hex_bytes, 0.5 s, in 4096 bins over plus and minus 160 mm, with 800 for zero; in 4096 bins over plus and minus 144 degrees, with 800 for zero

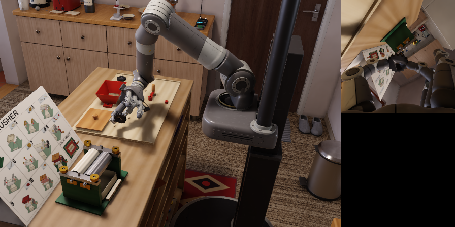R -176 753 1150, -29 25 -92, 64 -67 -38, 41, tips 0 -34 158, 30 99 175, 0 30 159, -30 103 174. Base. Camera 877, 2 53 85, 100 -4 0

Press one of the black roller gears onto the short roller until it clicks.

7B482BD6278879186BD3B800800800800800800800800800800800800800800800
